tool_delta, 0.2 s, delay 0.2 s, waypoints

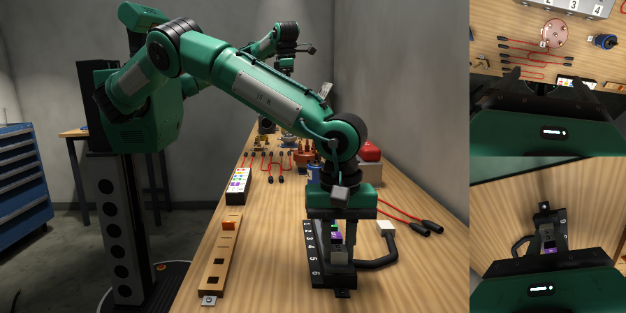R 164 318 495, 0 100 1, -99 -1 14, 27. L 185 82 1151, 0 100 1, -15 0 -99, 110. Base. Camera 377, -2 26 97, 100 7 0

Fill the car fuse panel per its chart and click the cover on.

R499500489501502500540 L497498498500500500500 B500500499
